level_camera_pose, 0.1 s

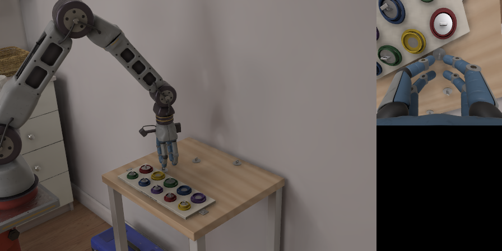R -107 796 1477, 1 100 0, -29 0 96, 15, tips 18 -15 147, 18 15 147, -18 15 146, -18 -15 146. Base. Camera 1634, -2 41 91, 100 5 0
R473699619501600500471500596015t500500500i500500500m500500500r500500500 B500500500

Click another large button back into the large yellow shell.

R473700619501600500472500596015t500501500i500499500r500500501
